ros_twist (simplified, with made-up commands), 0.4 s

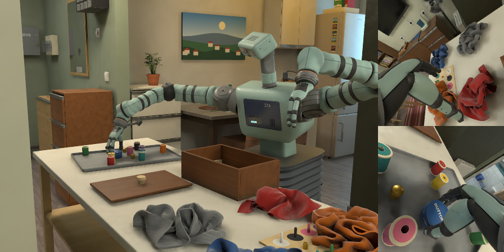R 586 -458 29, 0 0 -100, 94 34 0, 54, tips 13 6 105, 18 73 106, 3 72 105. L 519 384 263, 0 0 -100, -96 -27 0, 81, tips 13 10 103, 18 -89 104, 3 -90 105. Base. Camera 1515 948 442, -69 -70 -17, -71 70 0

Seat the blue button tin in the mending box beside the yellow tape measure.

right_twist: {linear: {x: -0.001, y: 0.004, z: 0.037}, angular: {x: 0.00, y: 0.00, z: 0.00}}
right_gripper: {position: 0.051}
right_thumb: {thumb_x: -0.001, thumb_y: 0.001, thumb_z: 0.000}
right_index: {index_x: 0.000, index_y: -0.008, index_z: 0.000}
right_middle: {middle_x: 0.000, middle_y: 0.005, middle_z: 0.000}
left_twist: {linear: {x: 0.000, y: 0.000, z: 0.000}, angular: {x: 0.00, y: 0.00, z: 0.00}}
left_gripper: {position: 0.081}
left_thumb: {thumb_x: 0.000, thumb_y: 0.000, thumb_z: 0.000}
left_index: {index_x: 0.000, index_y: 0.000, index_z: 0.000}
left_middle: {middle_x: 0.000, middle_y: 0.000, middle_z: 0.000}
cmd_vel: {linear: {x: 0.000, y: 0.000}, angular: {z: 0.000}}
